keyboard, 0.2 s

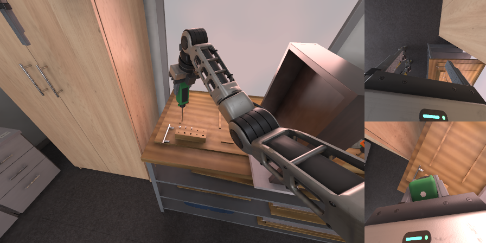R -3 283 517, -18 92 34, 88 -1 48, 42. L -432 80 354, -3 100 2, 38 0 93, 110. Base. Camera 541, 0 66 75, 100 0 0

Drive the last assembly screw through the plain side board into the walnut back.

R> f12 x10
